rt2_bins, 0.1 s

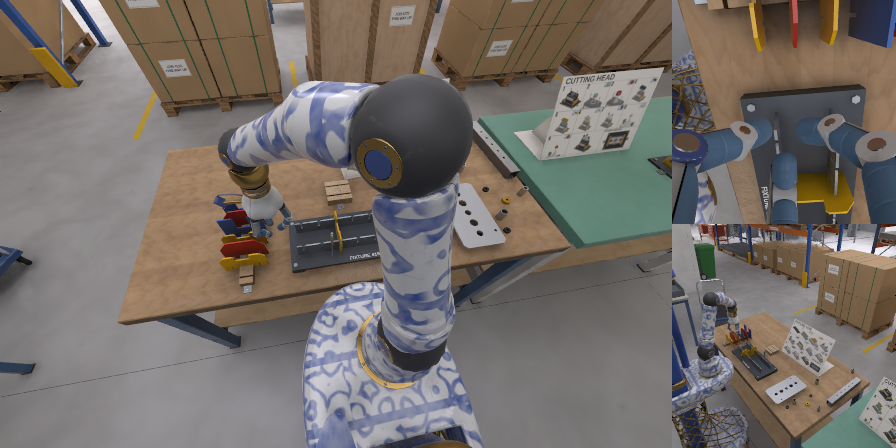R 381 238 172, 0 -1 -100, 81 -58 1, 21, tips 0 -18 146, 16 9 147, -16 10 146. Base. Camera 10 139 712, 54 -10 -83, -18 -98 0

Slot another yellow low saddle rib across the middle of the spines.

0 126 146 127 127 128 153 217 128 128 128 128 128 128 128 128 128 128 128 128
